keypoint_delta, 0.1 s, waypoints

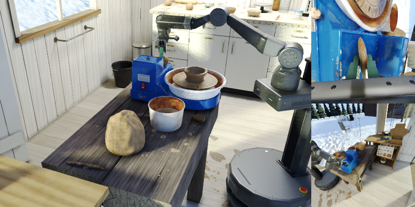R 40 618 1741, -9 61 -79, -7 -80 -60, 14. Base. Camera 801, 1 47 88, 100 -1 0

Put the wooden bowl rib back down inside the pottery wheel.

R499499499501511509500493494 B500500500
